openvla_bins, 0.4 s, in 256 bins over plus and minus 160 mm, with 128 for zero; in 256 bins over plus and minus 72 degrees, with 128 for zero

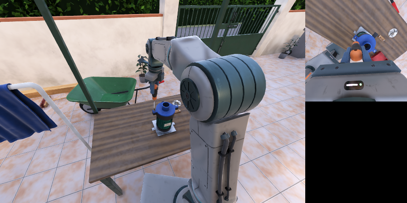R 10 -65 617, -2 71 70, 53 -59 61, 31. Base. Head 7 42. Camera 751, 0 -74 -67

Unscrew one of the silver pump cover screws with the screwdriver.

127 131 127 129 65 69 51 128 128 128 128 128
